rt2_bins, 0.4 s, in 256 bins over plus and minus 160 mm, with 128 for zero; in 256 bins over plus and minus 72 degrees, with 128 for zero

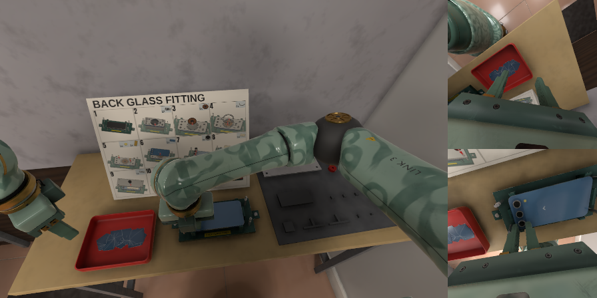R 340 47 52, 0 -1 -100, -1 -100 1, 14. L 346 317 128, -1 0 -100, 71 71 -1, 56. Base. Head -7 49. Camera 153 -9 547, 66 -8 -75, -12 -99 0

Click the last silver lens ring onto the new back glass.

0 131 128 126 128 128 128 254 128 128 128 128 128 128 124 128 128 128 128 128
